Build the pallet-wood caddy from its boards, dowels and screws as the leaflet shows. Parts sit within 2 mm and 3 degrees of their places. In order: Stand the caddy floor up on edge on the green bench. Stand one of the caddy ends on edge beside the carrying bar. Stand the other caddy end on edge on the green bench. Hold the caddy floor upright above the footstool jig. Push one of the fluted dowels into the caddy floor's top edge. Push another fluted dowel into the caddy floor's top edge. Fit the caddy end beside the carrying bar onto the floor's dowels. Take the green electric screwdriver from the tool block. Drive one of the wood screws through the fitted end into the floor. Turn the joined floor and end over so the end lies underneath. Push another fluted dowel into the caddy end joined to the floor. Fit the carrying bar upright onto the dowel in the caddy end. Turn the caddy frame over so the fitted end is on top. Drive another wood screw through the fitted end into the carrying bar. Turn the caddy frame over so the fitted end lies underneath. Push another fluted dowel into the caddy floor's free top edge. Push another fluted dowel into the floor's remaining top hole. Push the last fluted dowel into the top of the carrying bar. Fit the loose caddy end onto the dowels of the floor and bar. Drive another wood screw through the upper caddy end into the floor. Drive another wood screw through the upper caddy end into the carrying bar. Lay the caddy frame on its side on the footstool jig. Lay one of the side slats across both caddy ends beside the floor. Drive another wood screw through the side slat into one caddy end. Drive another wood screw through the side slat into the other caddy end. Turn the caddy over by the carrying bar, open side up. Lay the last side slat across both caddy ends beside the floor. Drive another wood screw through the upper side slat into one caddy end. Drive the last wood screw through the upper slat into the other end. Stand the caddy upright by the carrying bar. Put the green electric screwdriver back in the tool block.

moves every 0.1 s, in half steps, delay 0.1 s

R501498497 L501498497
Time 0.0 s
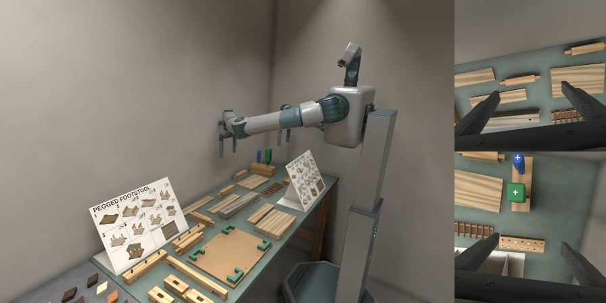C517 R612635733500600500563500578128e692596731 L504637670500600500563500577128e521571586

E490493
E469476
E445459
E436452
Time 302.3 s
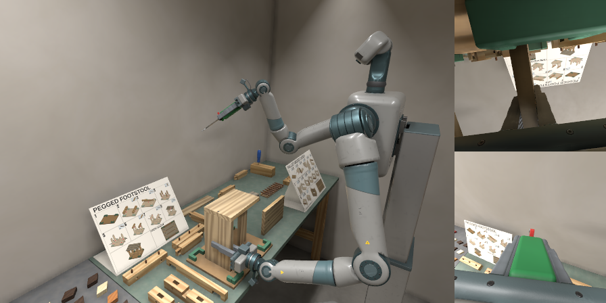C517 R489558587421560510528521594042e585590592 L486674487420499560440500420018e611639414

R492482368491470489500e482434536
R500492369491474485500e483430533
R507500371491478482500e481424527
R516510374490484475500e477416520
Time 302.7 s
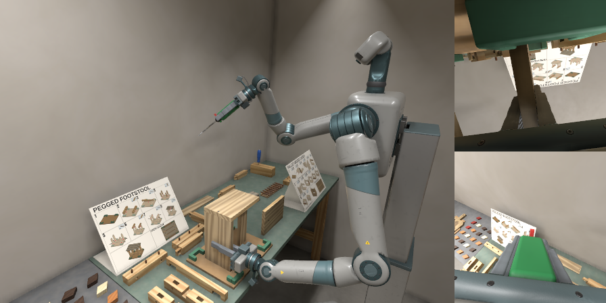C517 R488557566424565497516523596042e583582596 L486674487420499560440500420018e611639414

R527520378490490470500e476414511
R539530384490498465500e474412502
R548540392492504460500e475410497
R555546407494510459500e475418487
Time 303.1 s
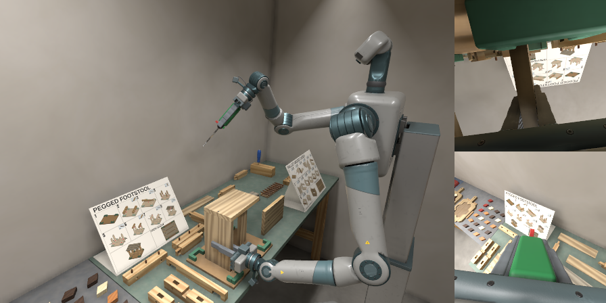C517 R492562545437577490516526595042e579568598 L486674487420499560440500420018e611639414

R559550422495514458500e476428478
R561550438495518458500e479436476
R559550449497520457500e483434481
R562548460498522458500e484438479
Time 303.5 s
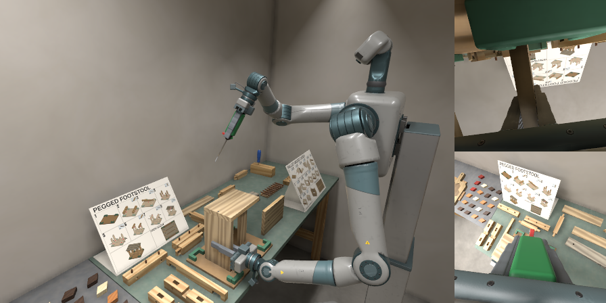C517 R503573530460591493532521592042e574552594 L486674487420499560440500420018e611639415

R563548467499524460500e487446480
R563546474501524462500e491446485
R561546478501524462500e491450485
R559546485502524463500e495458484
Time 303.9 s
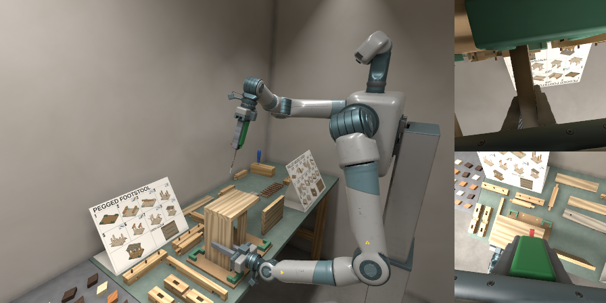C517 R512581525479598498547512587042e572545592 L486674487420499560440500420018e611639415

R554546489502522466500e495472486
R542552493502516476500e497482492 Le492498493
R529554495501512484500e500492500
R517546499 Le495504491
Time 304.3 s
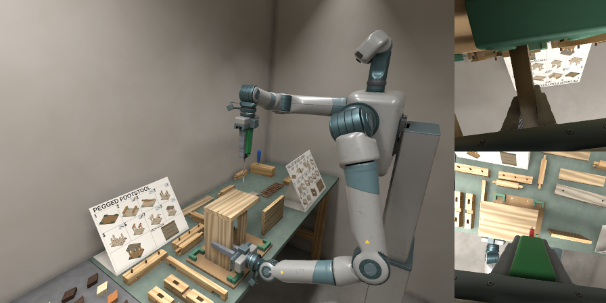C517 R520592523498600501560501580042e571539590 L486674487420499560440500420018e611639415

R508532501e499508498
R506518501e499506498
R503504500e500498500
Re500500500
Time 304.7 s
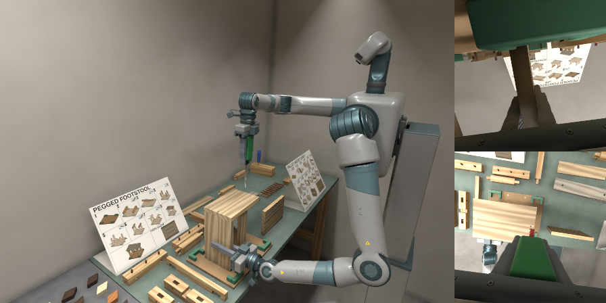C517 R521596523499600500561500580042e572540590 L486674487420499560440500420018e611640414

hold
hold
hold
hold
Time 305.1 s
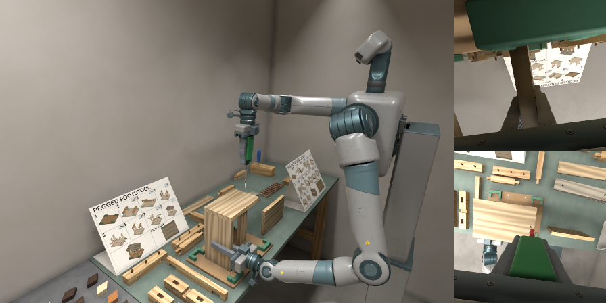C517 R521596523499600500561500580042e572540590 L486674487420499560440500420018e611639415

hold
hold
hold
hold
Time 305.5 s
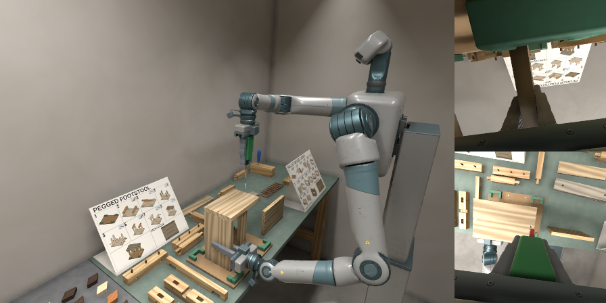C517 R521596523499600500561500580042e572540590 L486674487420499560440500420018e611639415

hold
hold
hold
hold
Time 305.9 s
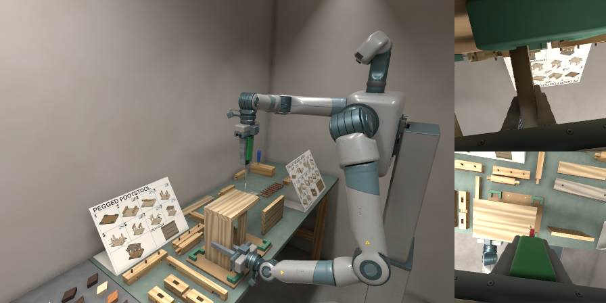C517 R521596523499600500561500580042e572540590 L486674487420500560440500420018e611639415

hold
hold
hold
R504502502
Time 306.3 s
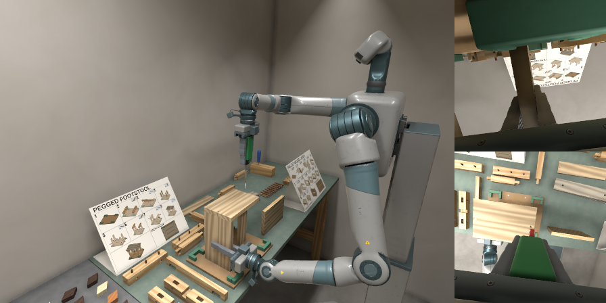C517 R521596523499600500561500580042e572540590 L486674487420499560440500420018e611639415

R504508502
R505518504
R504522505
R504524505
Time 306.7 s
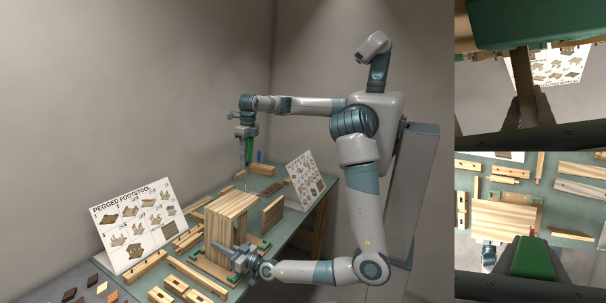C517 R521599523499600500561500580042e572542591 L486674487420499560440500420018e611639415

R502522503
R504518502
R504516502
R504514502
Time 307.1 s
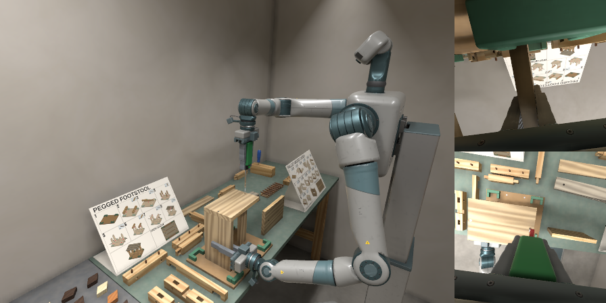C517 R521603524499600500561500580042e572545591 L486674487420500560440500420018e611639415

R503516500
R503516500
R504516499
R504512499
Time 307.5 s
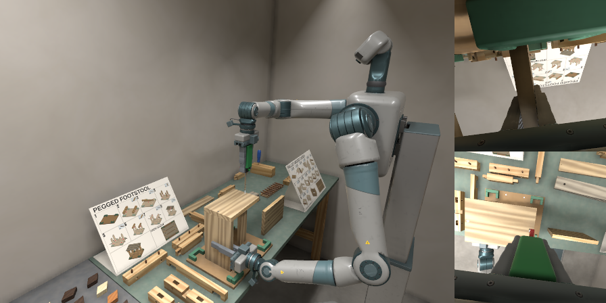C517 R521607524499600500561500580042e572546591 L486674487420500560440500420018e611639415

R504506499
R503502500
hold
hold
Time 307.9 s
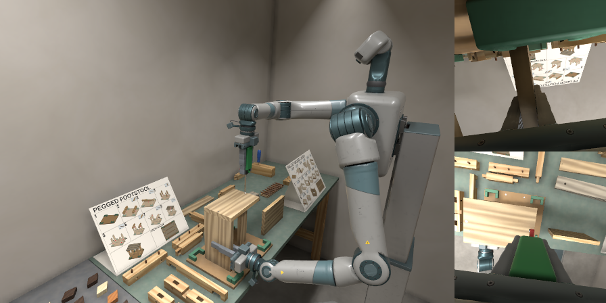C517 R521608524499600500561500580042e572548591 L486674487420499560440500420018e611639415

hold
R504502502
R504508502
R504512502
R503516500
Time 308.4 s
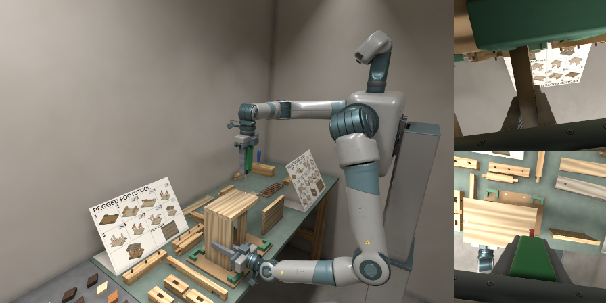C517 R521608524499600500560500580042e572548591 L486674487420499560440500420018e611639415

R503518500
hold
R504520502
hold
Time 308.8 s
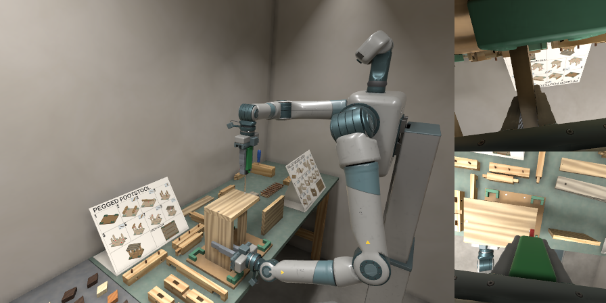C517 R521608523499600500560500580042e572548591 L486674487420499560440500420018e611639415

hold
hold
R503520500
hold
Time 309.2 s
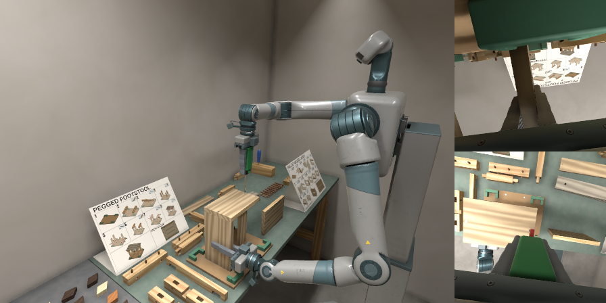C517 R521609524499600501560500580042e572548591 L486674487420499560440500420018e611639415

hold
hold
R504518502
R504518502
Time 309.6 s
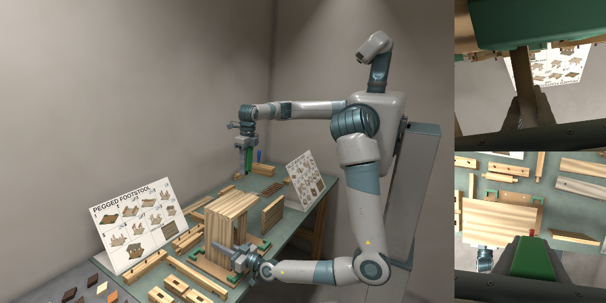C517 R521609524499600501560500580042e572548591 L486674487420499560440500420018e611639415

R504520502
hold
R503518500
R503518500
